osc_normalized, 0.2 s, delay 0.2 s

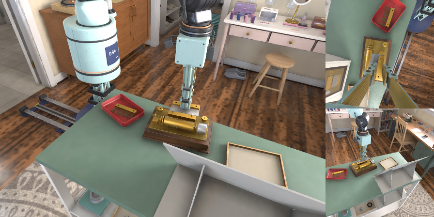R 733 -404 130, 2 0 -100, -15 99 -1, 17. Base. Camera 872 -965 576, -28 71 -65, 91 41 4

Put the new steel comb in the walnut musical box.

[-0.002, -0.001, -0.037, 0.000, 0.000, 0.000, 0.89, 0.000, 0.000, 0.000]
